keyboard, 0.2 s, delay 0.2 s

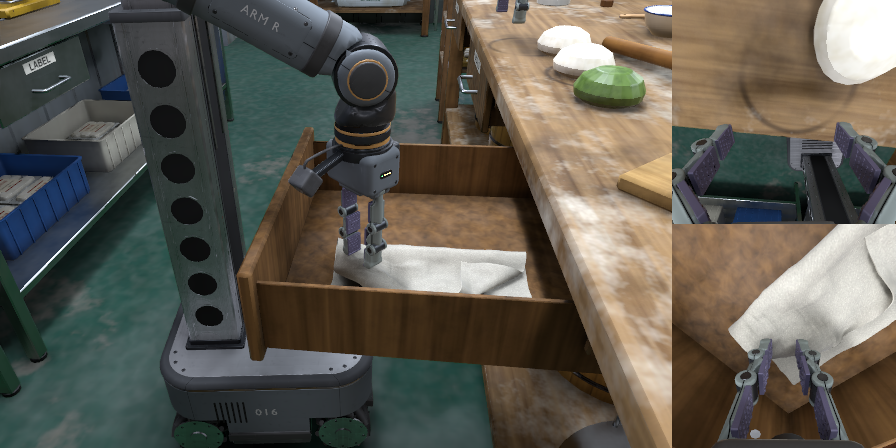R 24 385 544, 0 100 1, 65 0 -76, 27. L 355 225 1128, 0 100 0, 1 0 -100, 106. Camera 1079, -1 54 84, 100 3 0

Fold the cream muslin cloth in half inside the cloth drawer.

R> a1 f10 s1 q3
